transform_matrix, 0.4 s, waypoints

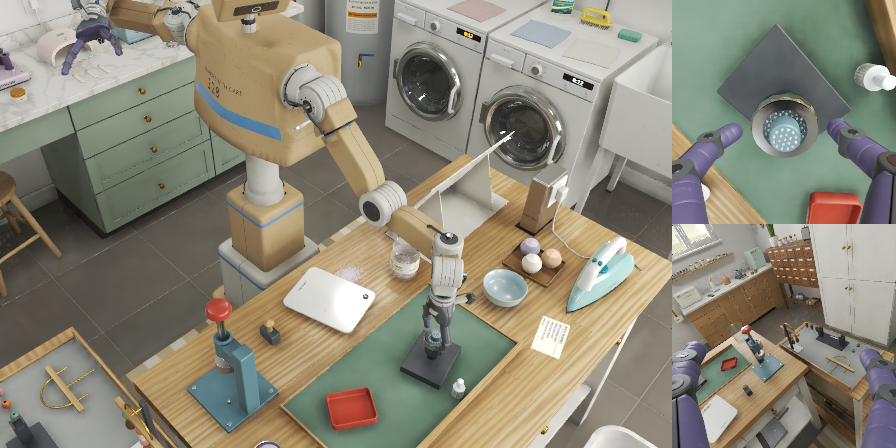R 359 -183 620, 56 79 -27, 71 -62 -33, 126, tips 0 -74 146, 0 74 147. L 74 734 112, -1 -1 -100, 47 88 -1, 72, tips 0 45 147, 0 -44 147. Base. Camera 971 1247 1392, -53 -51 -67, -70 71 2
right matrix: 0.427 0.713 0.557 0.359 0.004 -0.617 0.787 -0.183 0.904 -0.334 -0.266 0.620; gripper: 0.126; thumb: 0.000 -0.074 0.146; index: 0.000 0.074 0.147
left matrix: -0.882 0.472 -0.008 0.074 0.472 0.882 -0.007 0.734 0.003 -0.010 -1.000 0.112; gripper: 0.072; thumb: 0.000 0.045 0.147; index: 0.000 -0.044 0.147
base: 0.000 0.000 0.000

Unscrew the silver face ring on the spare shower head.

right matrix: 0.429 0.712 0.557 0.359 0.003 -0.617 0.787 -0.184 0.904 -0.336 -0.266 0.619
left matrix: -0.880 0.474 -0.002 0.075 0.474 0.880 -0.003 0.733 0.000 -0.004 -1.000 0.107; gripper: 0.073
